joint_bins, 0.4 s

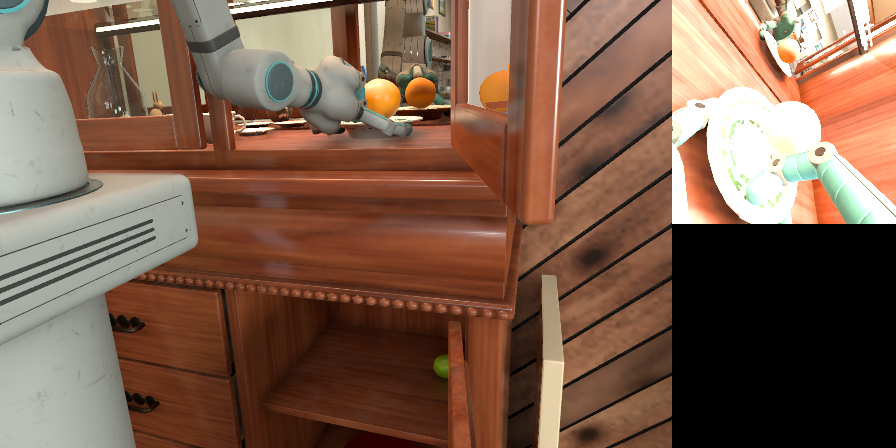R joints 2 -2 45 111 17 -55 53, 631 -150 568, 95 -26 -18, -15 -86 48, 110, tips 0 -84 178, -23 -13 121, -73 40 179. Camera -252 -430 603, 89 37 -27, 37 -93 -6

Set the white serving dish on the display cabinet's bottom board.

128 128 128 128 128 128 128 154 128 125 128 130 129 129 122 129 127
